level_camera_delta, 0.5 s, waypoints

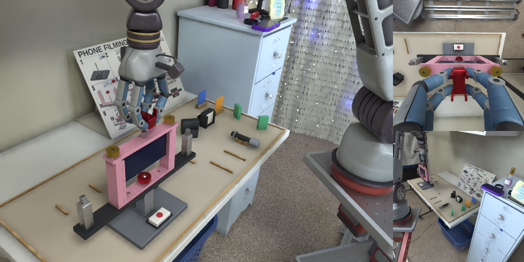R -85 333 583, -1 100 -2, -56 -2 -83, 16, tips 18 -15 146, 18 17 146, -18 16 146, -18 -16 146. Base. Camera 1429, 4 52 85, 100 -7 0

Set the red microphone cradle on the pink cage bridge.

R501505492500500500485t500521490i500468484m500469484r500529486 B500500500
